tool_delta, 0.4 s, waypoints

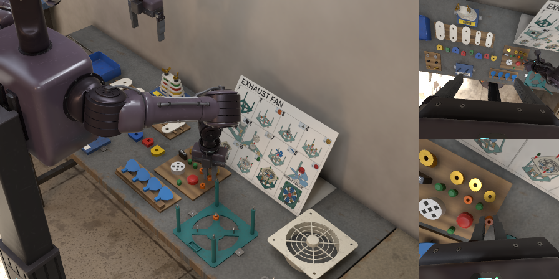R -11 1409 1453, 0 100 0, 96 0 -28, 17. L -202 986 1674, 0 100 0, 73 0 -68, 110. Base. Camera 1452, -1 65 76, 100 1 0

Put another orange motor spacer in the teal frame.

R410491467500500451491 L499500500 B500500500
